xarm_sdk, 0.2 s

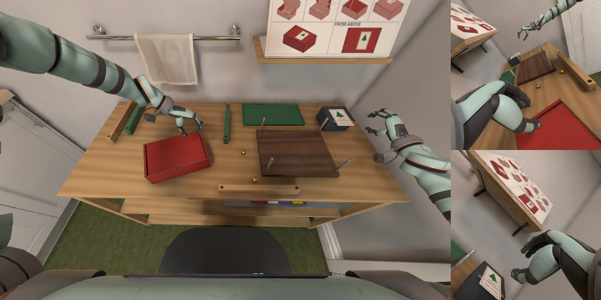R 513 -538 188, 78 0 -62, 62 0 78, 33, tips 13 16 104, 18 62 105, 3 62 105. L 489 121 162, -23 -13 -97, -36 93 -4, 34, tips 12 -16 105, 18 -63 105, 3 -63 106. Base. Head 0 50. Camera 112 -7 584, 58 1 -82, 0 -100 -1
right.set_servo_cartesian([513.3, -537.8, 188.2, 128.4, -0.3, 89.9])
right.set_gripper_position(351)
right.move_thumb(13.0, 16.3, 104.2)
right.move_index(17.7, 62.1, 105.5)
right.move_middle(3.4, 62.3, 105.0)
left.set_servo_cartesian([489.5, 120.9, 162.1, -177.6, -14.9, -159.5])
left.set_gripper_position(362)
left.move_thumb(12.2, -15.9, 104.8)
left.move_index(17.6, -62.9, 105.2)
left.move_middle(3.3, -62.7, 105.6)
base.move(0.0, 0.0, 0.0)
head.move(0.1, 50.1)

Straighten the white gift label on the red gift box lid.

right.set_servo_cartesian([513.1, -535.6, 189.6, 128.3, 0.0, 89.9])
right.set_gripper_position(350)
right.move_thumb(13.1, 16.1, 104.2)
right.move_index(17.6, 61.7, 105.3)
right.move_middle(3.5, 62.5, 105.1)
left.set_servo_cartesian([489.3, 123.1, 161.9, -177.4, -14.9, -159.5])
left.move_thumb(12.2, -15.7, 104.8)
left.move_index(17.6, -63.0, 105.2)
left.move_middle(3.4, -62.9, 105.6)
base.move(1.8, -33.9, -0.1)
